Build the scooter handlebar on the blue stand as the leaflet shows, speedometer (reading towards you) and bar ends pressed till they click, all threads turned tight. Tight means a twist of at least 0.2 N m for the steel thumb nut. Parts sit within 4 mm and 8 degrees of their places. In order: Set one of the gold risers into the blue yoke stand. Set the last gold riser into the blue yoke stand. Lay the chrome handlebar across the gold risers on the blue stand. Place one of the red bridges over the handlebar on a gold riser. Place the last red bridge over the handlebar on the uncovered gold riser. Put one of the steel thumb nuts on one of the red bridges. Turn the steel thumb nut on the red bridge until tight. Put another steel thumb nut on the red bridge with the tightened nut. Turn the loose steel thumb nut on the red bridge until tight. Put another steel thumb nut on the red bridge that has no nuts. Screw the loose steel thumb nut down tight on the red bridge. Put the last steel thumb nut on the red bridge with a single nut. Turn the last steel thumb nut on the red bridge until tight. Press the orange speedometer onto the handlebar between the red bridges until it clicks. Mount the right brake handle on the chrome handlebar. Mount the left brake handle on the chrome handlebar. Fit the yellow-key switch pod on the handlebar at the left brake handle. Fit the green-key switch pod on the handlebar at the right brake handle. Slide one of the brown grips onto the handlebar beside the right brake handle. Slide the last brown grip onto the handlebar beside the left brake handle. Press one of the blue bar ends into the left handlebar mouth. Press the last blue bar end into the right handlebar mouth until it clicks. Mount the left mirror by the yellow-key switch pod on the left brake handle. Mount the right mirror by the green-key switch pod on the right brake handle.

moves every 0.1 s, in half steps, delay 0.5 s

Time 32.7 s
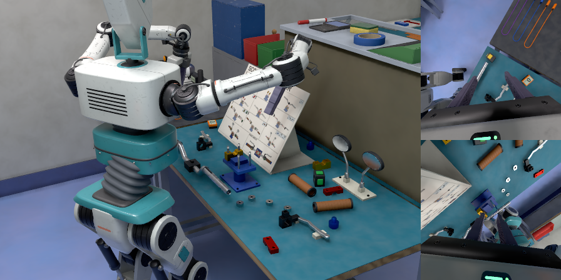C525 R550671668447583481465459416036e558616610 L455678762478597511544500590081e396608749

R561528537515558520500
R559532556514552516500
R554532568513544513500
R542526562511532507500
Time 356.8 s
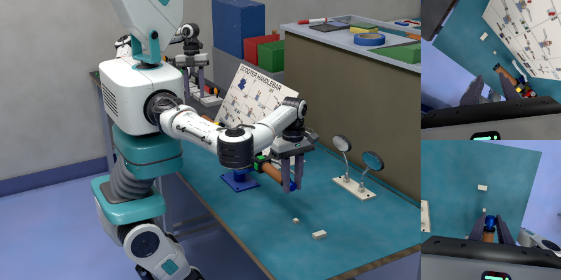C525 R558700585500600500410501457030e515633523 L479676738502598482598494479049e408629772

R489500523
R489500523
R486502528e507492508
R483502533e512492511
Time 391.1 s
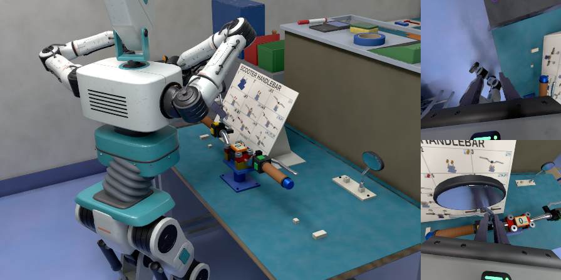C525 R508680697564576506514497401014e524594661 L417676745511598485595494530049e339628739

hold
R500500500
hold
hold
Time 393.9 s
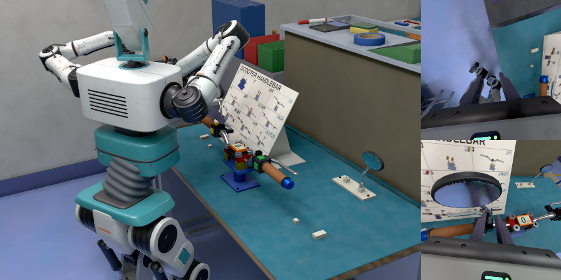C525 R507685696569572507514496401026e518597666 L417675745511598485595494530049e338628739

R551472432e556474439 L484488516
R574478444e571484428 L496496506
R584488455e574496425
R584500466e569506429
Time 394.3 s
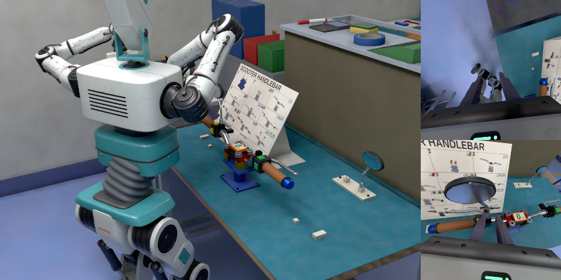C525 R499676692570571508514497401026e513588662 L407670753511598485595494530049e334629735

R566508476
R546510485
R525508492
hold
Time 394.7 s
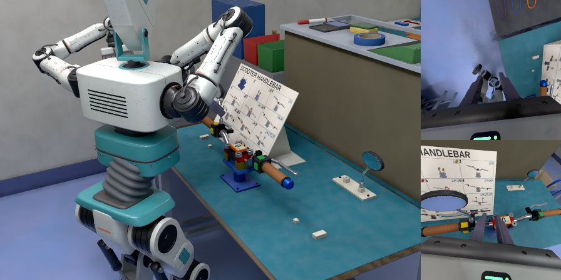C525 R509671679569572508515497401026e523584651 L404667756511598485595494530049e333629735

hold
hold
hold
B500500499
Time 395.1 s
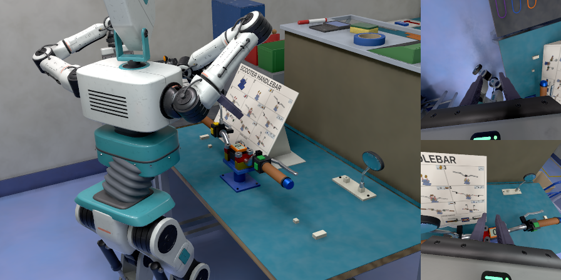C525 R525672673569572507514497401026e536587638 L404667756511598485595494530049e333629735

B500500494
B500500487
B500500479
R502500499 L502500499 B500500471
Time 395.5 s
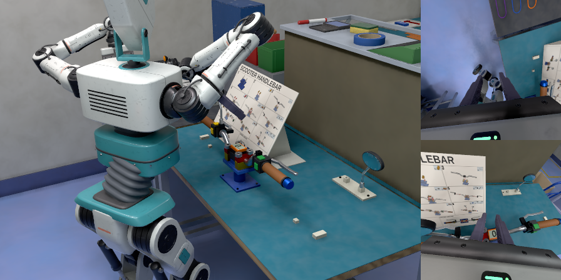C525 R525672673569572507514496401026e536587638 L404667756511598485595494530049e334629735

B500500464
B500500457
B500500450
B500500444
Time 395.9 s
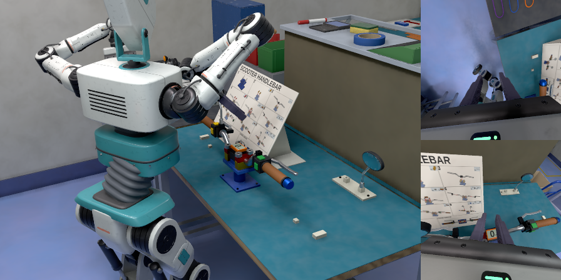C525 R526672670570572505511496401026e536587636 L407667756511598485596494528049e336629737

L502500499 B500500439
B500500434
R499500498 B500500430
B500500426
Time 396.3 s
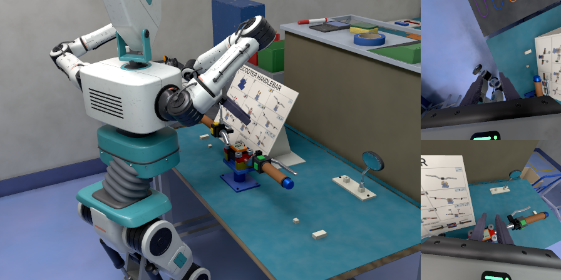C525 R531672656570572496497497400026e536587620 L425668758508598484599494514049e352629749

B500500423
B500500421
L502500499 B500500420
B500500419
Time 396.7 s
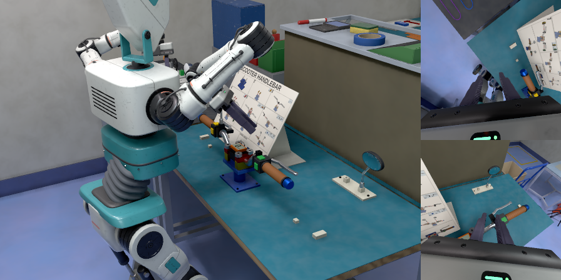C525 R533672637568572484480497402026e533587604 L447668756505598482600494496049e371629759

B500500419
B500500420
B500500421
B500500423
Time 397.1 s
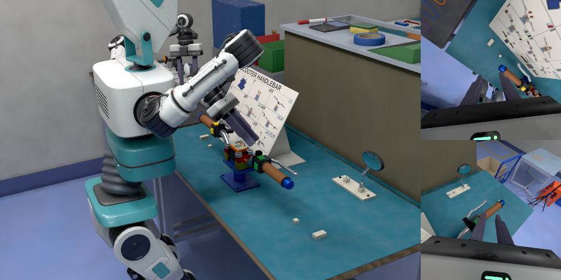C525 R531672611562572468457497410026e523587579 L476668747501598482596494473049e402629769

B500500427
B500500431
L499500503 B500500435
B500500440
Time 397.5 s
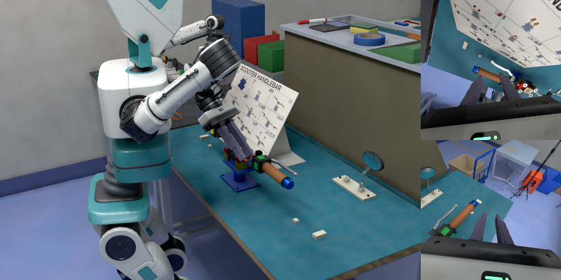C525 R521672583551572452434497425026e502587552 L507668729496598482585494447049e446629769

B500500445
B500500451
B500500458
B500500466
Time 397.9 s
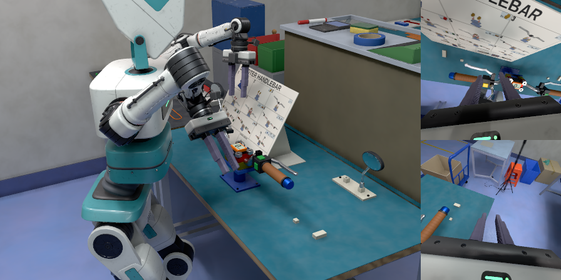C525 R509672564539572442419497441026e483587538 L526668709492598484571494430049e475629762

R503500501 B500500473
B500500480
L499500503 B500500487
hold
